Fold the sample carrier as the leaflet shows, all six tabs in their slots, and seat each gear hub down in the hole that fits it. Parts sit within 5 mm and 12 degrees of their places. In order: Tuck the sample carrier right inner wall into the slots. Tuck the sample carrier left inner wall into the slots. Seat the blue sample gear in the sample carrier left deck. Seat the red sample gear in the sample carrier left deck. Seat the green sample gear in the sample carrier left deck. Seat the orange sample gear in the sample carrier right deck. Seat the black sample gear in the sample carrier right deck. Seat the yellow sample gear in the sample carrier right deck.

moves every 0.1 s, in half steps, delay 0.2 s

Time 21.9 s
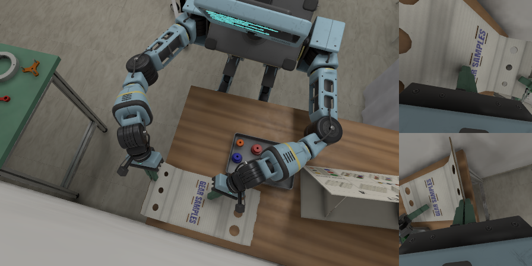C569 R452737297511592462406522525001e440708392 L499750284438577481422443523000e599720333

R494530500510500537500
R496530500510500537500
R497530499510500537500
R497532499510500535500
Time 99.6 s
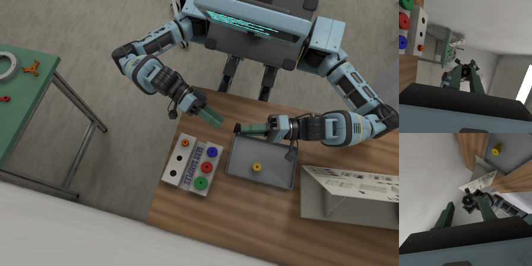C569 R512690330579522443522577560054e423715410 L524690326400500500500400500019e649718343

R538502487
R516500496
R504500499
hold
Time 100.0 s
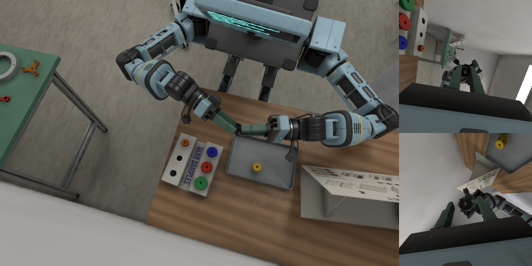C569 R523691326579522443522577560054e428713404 L524689325400500500500400500019e649718343

R500500500502500499460
R500500500502500499460
R500500500500500500460
R500500500500500500463
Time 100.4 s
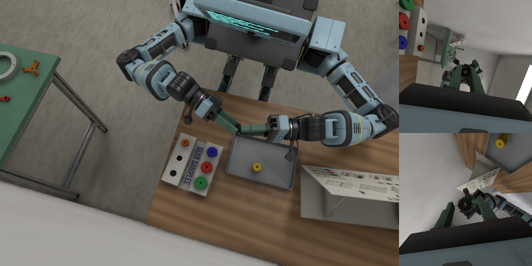C569 R523691326579522443522576561044e428713403 L524690325400500500500400500019e649718343

hold
hold
L500498500500500500517
hold
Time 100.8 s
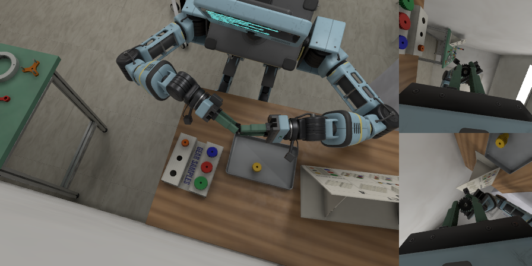C569 R523691326579522443522576561031e428713403 L524690325400500500500400500019e649718343

L500500500
hold
R496500501 L504502499
R485500506 L527500492
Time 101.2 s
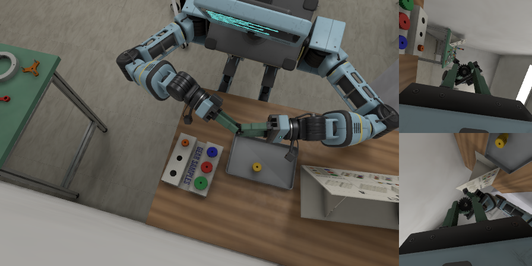C569 R523691326579522443522576561031e428713403 L524689325400500500500400500036e649718342

R473502508499500503500 L552504486
R470516505498494516500 L566522499
R470532501498488529500 L568544518
R471536498498484533500 L568554525
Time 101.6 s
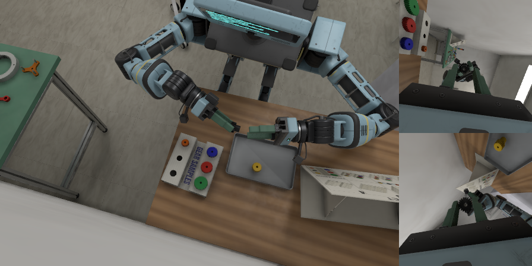C569 R518693328579526444517578560031e426714406 L534692324400500500500400500036e656722347

R470536499496484534500 L569554527
R470536499497486536500 L569554527
R468538500497486536500 L567554527
R468538500496486534500 L567554527e557484574
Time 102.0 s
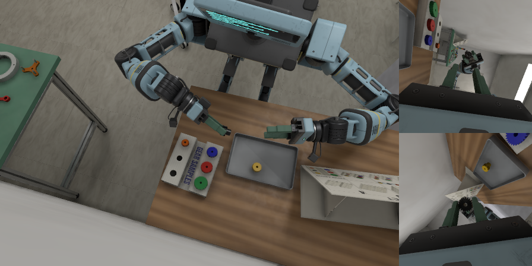C569 R512701327576545453490580559031e426713406 L550704329400500500500400500036e671728361

R467536498498486533500e501480497 L566552525e554460577
R469532497498488533500 L563550524e546440572
R471530498497488531500 L559548524
R470534499497486531500 L543534517
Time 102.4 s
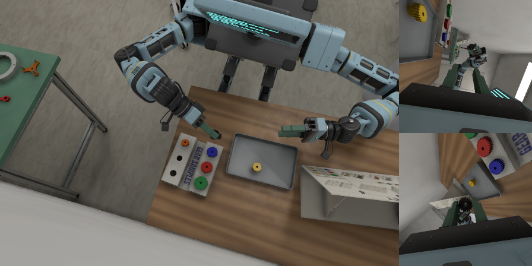C569 R505709327567562459463575555031e427709405 L564715334400500500500400500036e683720377

R466534496498486533500
R466536496497486536500 L503502501
R464536497497486536500
R464534497496486534500
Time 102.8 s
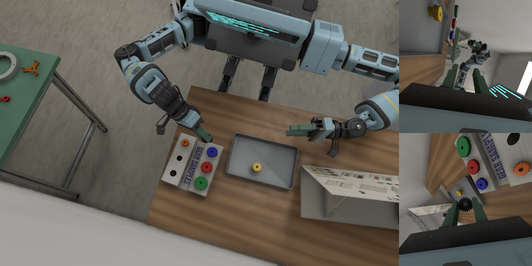C569 R497717327553577464440564548031e428706404 L570719336400500500500400500036e686711383

R462534498496486534500
R462534498497486536500
R462532498497486536500
R462530496496488534500
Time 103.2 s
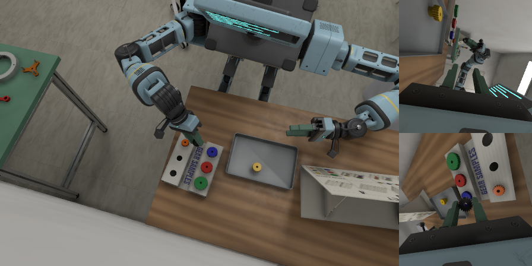C569 R489724326535588467420546539031e429704403 L570719336400500500500400500036e686711383

R462530496496486534500
R462526496499486535500
R462522496499486535500
R466516496496486534500
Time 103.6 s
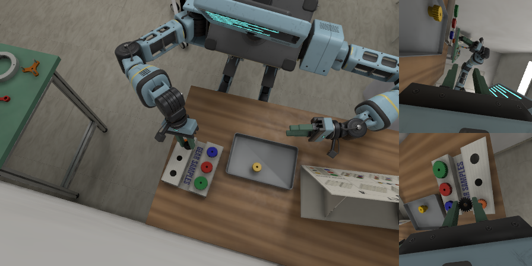C569 R481731326514594468407523529031e430702403 L570719336400500500500400500036e686711383

R473512498496486534500
R484506498498490527500
hold
R498500501
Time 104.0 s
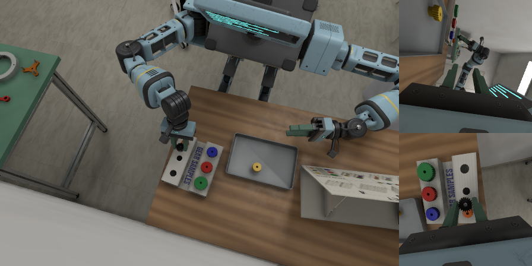C569 R475734325494594467402501519031e431700402 L570719336400500500500400500036e686711383

R498500501500500500500 L500500500
R500500500
R499506486
R494518464
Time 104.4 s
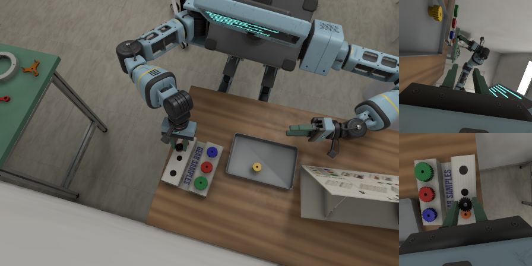C569 R474734325493594467402500519031e431700402 L570719336400500500500400500036e686711383

R493524462e514506486
R496520480
R498512494
R500512500
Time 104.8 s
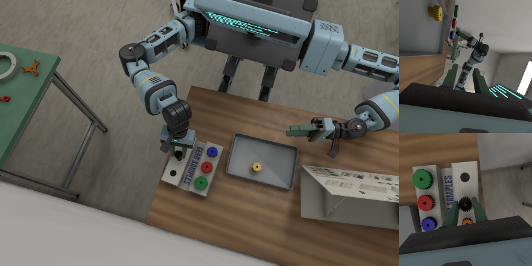C569 R473738319493594467402500519031e433701399 L570719336400500500500400500036e686711383

R500512500
R500512500
R500508500
R500504500
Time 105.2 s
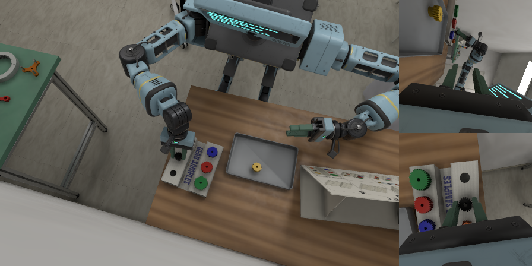C569 R473740318493594467402500519031e433702399 L570719336400500500500400500036e686711383

hold
hold
R500502500
R500512500
R500520500500500500514
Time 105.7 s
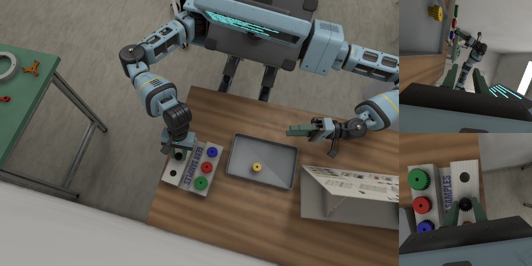C569 R473741318493594467402500519031e433703399 L570719336400500500500400500036e686711383

R500514500
hold
hold
R500496500
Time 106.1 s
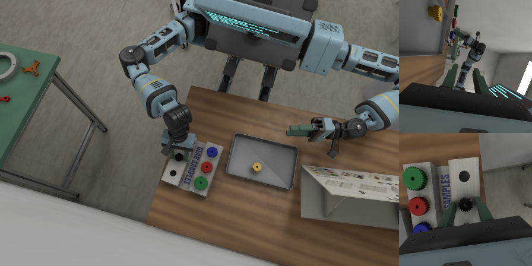C569 R473744318493594467402500519045e433704399 L570719336400500500500400500036e686711383

R500470500
R508444499
R545446495498494501500
R585464492498490501503
R603478489498488501500
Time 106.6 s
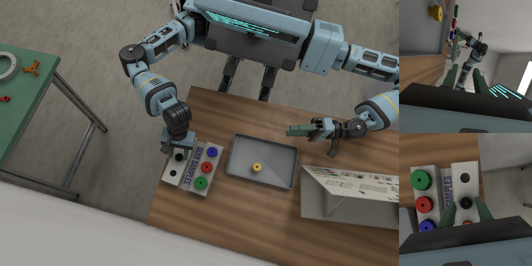C569 R475736318494594467402500518045e436700397 L570719336400500500500400500036e686711383

R605488488497488499500
R607494488497488499500e563486464
R607496488496488500503
R607498488496490500500
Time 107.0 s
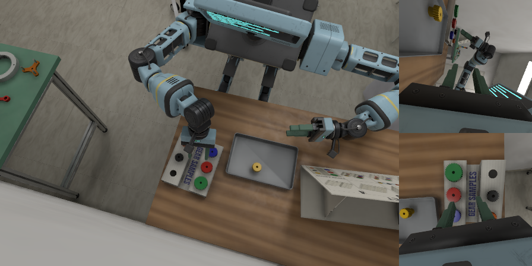C569 R498732316497593465400500509048e449697389 L570719336400500500500400500036e686711383

R607502488497488499500
R607506488498488501500
R603512489496488501500
R595518490496488500500
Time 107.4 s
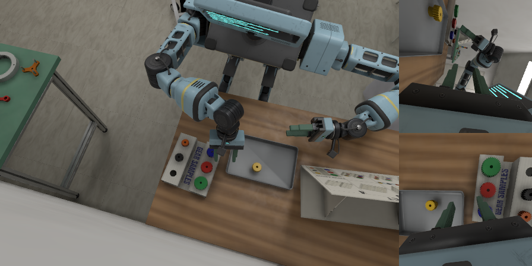C569 R521732312500593463400500500051e466696381 L570720336400500500500400500036e686711383

R581524492497488499504
R562524493497488499500
R543518496496490500500
R523510497498494501500
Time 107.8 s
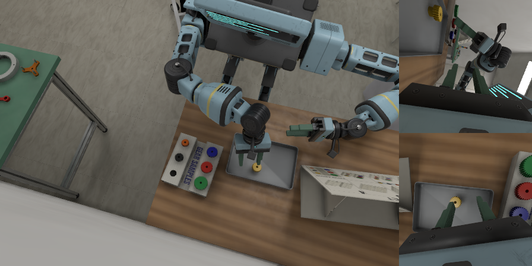C569 R541736310503592461400500491055e479698378 L570719336400500500500400500036e686711383

hold
R500500500
hold
hold
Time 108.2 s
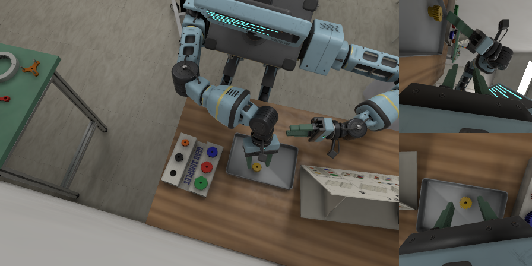C569 R546738310505592460401499487055e481699377 L570719336400500500500400500036e686711383

hold
R502526499499500498492
R504550499
R502546499
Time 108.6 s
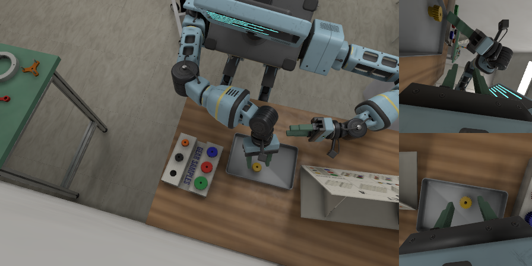C569 R546740310505591460401500487054e481700377 L570719336400500500500400500036e686711383

R503530501
R501514502
hold
hold
